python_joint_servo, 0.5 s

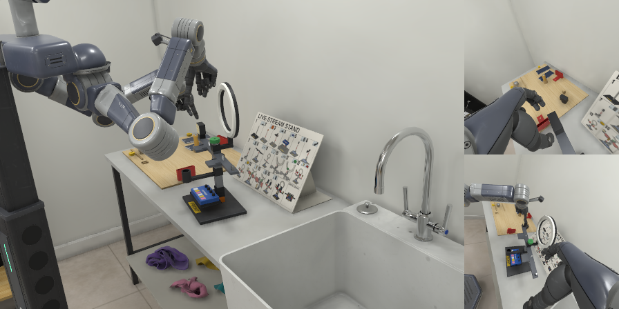R joints 91 77 -46 110 106 -99 0, 347 -332 492, -7 16 -98, 91 42 0, 96, tips 16 -11 123, 22 104 125, 6 98 126, -10 40 66, -22 39 59. L joints -14 57 -36 64 -10 -104 104, 617 7 320, 29 -17 -94, -47 -88 2, 55, tips 15 -12 125, 24 -82 126, 6 -82 126, -10 -40 66, -21 -39 59. Torso joints 741. Base. Camera -544 -1390 828, 65 67 -36, 70 -71 -8
right.servo_j([1.581, 1.352, -0.807, 1.923, 1.852, -1.724, 0.006])
right.gripper.move(0.096)
right.move_thumb(0.016, -0.011, 0.123)
right.move_index(0.022, 0.104, 0.125)
right.move_middle(0.006, 0.098, 0.126)
right.move_ring(-0.010, 0.040, 0.066)
right.move_little(-0.022, 0.039, 0.059)
left.servo_j([-0.248, 0.994, -0.622, 1.123, -0.174, -1.823, 1.813])
left.gripper.move(0.055)
left.move_thumb(0.015, -0.012, 0.125)
left.move_index(0.024, -0.082, 0.126)
left.move_middle(0.006, -0.082, 0.126)
left.move_ring(-0.010, -0.040, 0.066)
left.move_little(-0.021, -0.039, 0.059)
torso.move(0.741)
base.move(0.000, 0.000, 0.000)

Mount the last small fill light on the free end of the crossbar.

right.servo_j([1.581, 1.353, -0.806, 1.925, 1.853, -1.724, 0.008])
right.move_thumb(0.015, -0.012, 0.123)
right.move_index(0.024, 0.106, 0.124)
right.move_middle(0.007, 0.106, 0.125)
right.move_little(-0.021, 0.039, 0.059)
left.servo_j([-0.210, 0.966, -0.629, 1.207, -0.172, -1.848, 1.763])
left.move_middle(0.006, -0.081, 0.126)
